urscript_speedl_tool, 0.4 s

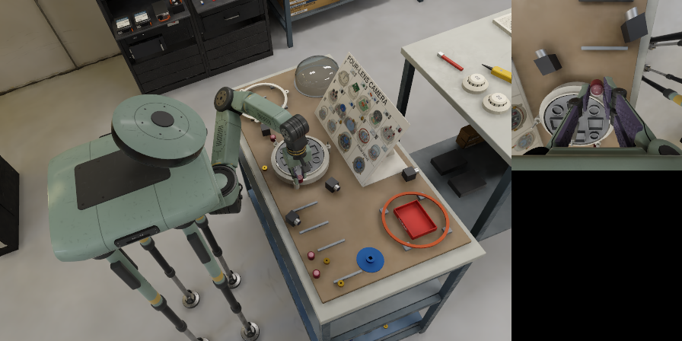R -13 1190 846, 0 100 -1, -94 0 -34, 22. Base. Camera 1312, -11 80 59, 99 14 0

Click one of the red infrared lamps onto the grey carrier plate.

speedl(in_tool([-0.177, -0.011, 0.037, 0.00, 0.00, 0.00]), a=5)
rq_move(226)
set_base([0.000, 0.000, 0.000])
